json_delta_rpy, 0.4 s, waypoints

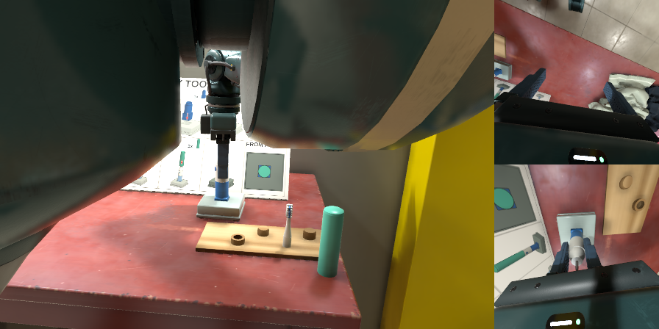R 575 -167 93, 0 0 -100, -100 1 0, 27. L 398 196 294, 0 0 -100, 0 100 0, 110. Base. Camera -99 -166 301, 96 -7 -28, -6 -100 3

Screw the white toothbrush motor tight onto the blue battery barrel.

{"right": {"position": {"x": -0.3, "y": 0.4, "z": -8.0}, "rotation": {"roll": 0.1, "pitch": 0.1, "yaw": -15.6}, "grip": 0.00}, "left": {"position": {"x": 1.1, "y": -0.1, "z": -0.5}, "rotation": {"roll": 0.0, "pitch": 0.1, "yaw": 0.0}}, "base": {"forward": -0.1, "left": 0.0, "turn_left": 0.0}}
